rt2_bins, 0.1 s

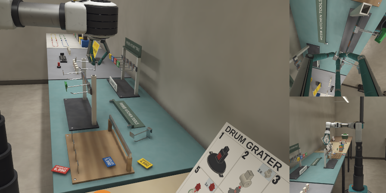R 469 144 280, 6 33 -94, -96 29 4, 11, tips 0 -17 198, 7 4 197, -8 6 197. Base. Camera 241 -1043 589, 37 85 -37, 93 -37 9

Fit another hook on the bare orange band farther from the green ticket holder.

0 118 136 120 132 126 135 254 128 128 128 128 128 128 128 128 128 128 128 128
